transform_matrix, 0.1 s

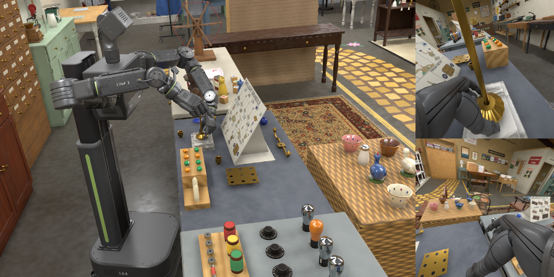R 501 -360 399, 21 44 -87, 90 -44 0, 53, tips 12 -5 104, 12 84 105, 5 37 62, -8 34 55, -18 33 50. L 387 157 43, -42 -22 -88, -49 87 1, 39, tips 12 -5 105, 12 -74 105, 6 -38 53, -9 -36 47, -18 -35 43. Base. Camera 779 -1612 961, -18 87 -46, 98 17 -7
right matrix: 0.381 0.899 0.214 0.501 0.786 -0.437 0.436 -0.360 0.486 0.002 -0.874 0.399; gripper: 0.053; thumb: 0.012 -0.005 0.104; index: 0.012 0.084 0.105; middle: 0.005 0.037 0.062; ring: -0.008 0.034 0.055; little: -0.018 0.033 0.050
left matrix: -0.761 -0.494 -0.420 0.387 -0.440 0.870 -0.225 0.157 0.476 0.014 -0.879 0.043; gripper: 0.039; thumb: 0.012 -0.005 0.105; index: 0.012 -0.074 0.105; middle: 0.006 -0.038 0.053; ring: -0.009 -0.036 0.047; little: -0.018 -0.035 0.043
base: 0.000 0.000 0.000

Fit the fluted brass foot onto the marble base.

right matrix: 0.382 0.899 0.213 0.502 0.786 -0.437 0.437 -0.359 0.486 0.001 -0.874 0.399; index: 0.012 0.083 0.105; middle: 0.005 0.037 0.061; little: -0.018 0.033 0.049
left matrix: -0.760 -0.494 -0.422 0.387 -0.441 0.870 -0.222 0.157 0.477 0.018 -0.879 0.042; gripper: 0.024; thumb: 0.014 -0.030 0.102; index: 0.015 -0.049 0.103; ring: -0.009 -0.035 0.047
